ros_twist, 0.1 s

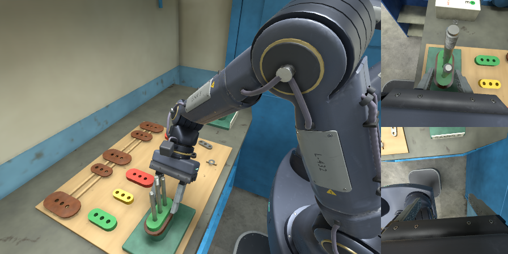R 199 -320 288, 0 0 -100, 0 -100 0, 110. L 429 250 102, 1 59 -81, 100 -2 0, 49. Base. Camera 250 502 534, 34 -76 -56, -91 -42 2

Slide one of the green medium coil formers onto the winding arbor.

right_twist: {linear: {x: 0.000, y: 0.000, z: 0.000}, angular: {x: 0.00, y: 0.00, z: 0.00}}
right_gripper: {position: 0.110}
left_twist: {linear: {x: 0.014, y: -0.102, z: 0.139}, angular: {x: 0.06, y: 0.00, z: -0.56}}
left_gripper: {position: 0.049}
cmd_vel: {linear: {x: 0.000, y: 0.000}, angular: {z: 0.00}}
